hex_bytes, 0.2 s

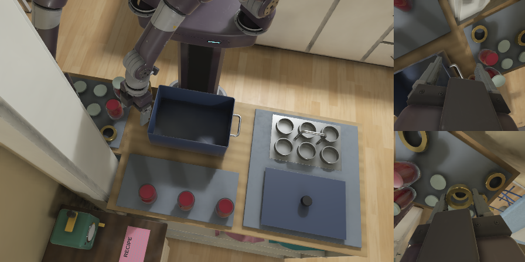R -409 977 516, -1 100 -1, -89 -1 -46, 59. L -164 922 454, -16 97 -16, -72 -1 70, 81. Base. Camera 1080, 4 92 39, 100 -4 0

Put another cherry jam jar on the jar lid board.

7656367A380580C2DF77A7FD54485283E860717239800800800
